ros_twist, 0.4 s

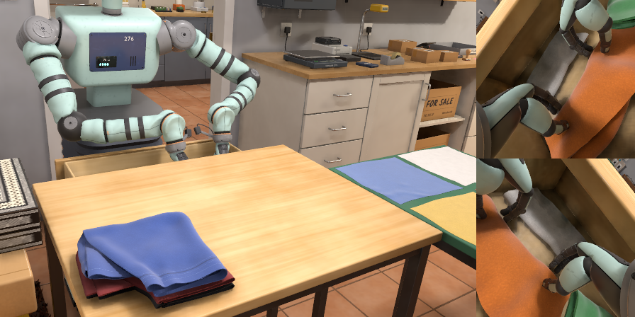R 413 109 680, -28 0 -96, 95 17 -27, 21, tips 12 23 104, 18 56 106, 3 56 106. L 395 247 680, -27 3 -96, -95 17 27, 22, tips 13 -22 104, 18 -57 105, 3 -57 105. Base. Camera 1620 -455 1311, -78 50 -37, 51 86 6

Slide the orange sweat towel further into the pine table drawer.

right_twist: {linear: {x: -0.003, y: -0.001, z: -0.014}, angular: {x: 0.00, y: -0.03, z: 0.00}}
right_gripper: {position: 0.021}
right_thumb: {thumb_x: 0.000, thumb_y: 0.000, thumb_z: 0.000}
right_index: {index_x: 0.000, index_y: 0.000, index_z: 0.000}
right_middle: {middle_x: 0.000, middle_y: 0.000, middle_z: 0.000}
left_twist: {linear: {x: -0.003, y: 0.002, z: -0.014}, angular: {x: 0.00, y: -0.02, z: 0.00}}
left_gripper: {position: 0.023}
left_thumb: {thumb_x: 0.000, thumb_y: 0.002, thumb_z: 0.000}
left_index: {index_x: 0.000, index_y: 0.000, index_z: 0.000}
left_middle: {middle_x: 0.000, middle_y: 0.000, middle_z: 0.000}
cmd_vel: {linear: {x: 0.000, y: 0.000}, angular: {z: 0.000}}
